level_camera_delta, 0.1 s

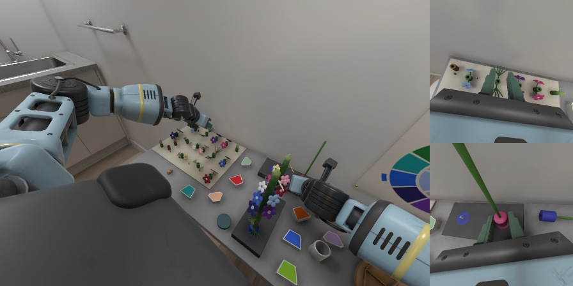R 310 485 339, 26 65 72, 94 0 -34, 29. L -37 452 629, 42 73 54, 79 0 -61, 25. Base. Head 44 42. Camera 520, 0 67 74, 100 0 0

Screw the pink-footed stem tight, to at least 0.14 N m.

R500500500500501500509 L500500500 B500500500
